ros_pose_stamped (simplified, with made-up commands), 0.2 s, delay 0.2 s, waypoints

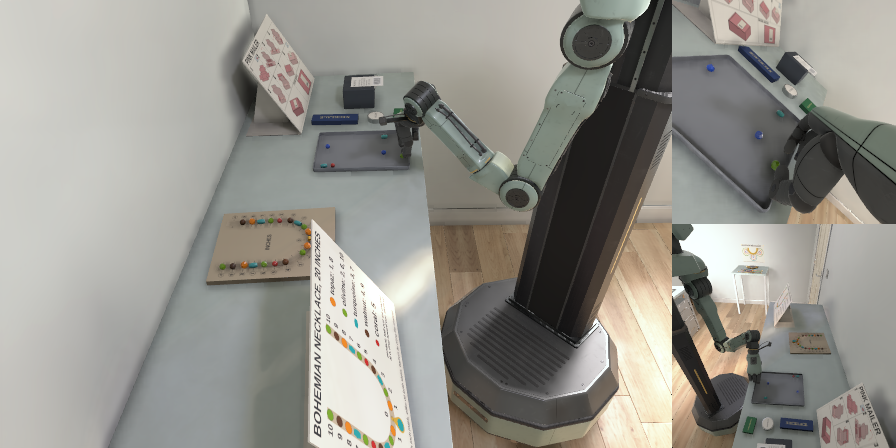R 150 -450 28, 0 0 -100, -58 -82 0, 11, tips 22 35 129, 23 78 131, 8 52 89, -13 49 80. Base. Camera 1071 451 859, -44 -62 -65, -77 63 -8
pose: {position: {x: 0.1500, y: -0.4497, z: 0.0285}, orientation: {x: 0.953, y: -0.302, z: -0.002, w: 0.000}}
gripper: {position: 0.0113}
thumb: {thumb_x: 0.0225, thumb_y: 0.0349, thumb_z: 0.1289}
index: {index_x: 0.0232, index_y: 0.0782, index_z: 0.1306}
middle: {middle_x: 0.0082, middle_y: 0.0524, middle_z: 0.0893}
ring: {ring_x: -0.0134, ring_y: 0.0488, ring_z: 0.0795}
base: {forward: 0.0000, left: 0.0000, turn_left: 0.000}

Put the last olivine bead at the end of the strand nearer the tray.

pose: {position: {x: 0.1503, y: -0.4497, z: 0.0129}, orientation: {x: 0.951, y: -0.310, z: -0.002, w: 0.000}}
gripper: {position: 0.0084}
thumb: {thumb_x: 0.0225, thumb_y: 0.0374, thumb_z: 0.1289}
index: {index_x: 0.0237, index_y: 0.0747, index_z: 0.1306}
middle: {middle_x: 0.0082, middle_y: 0.0526, middle_z: 0.0889}
ring: {ring_x: -0.0133, ring_y: 0.0488, ring_z: 0.0796}
base: {forward: 0.0003, left: 0.0001, turn_left: 0.000}
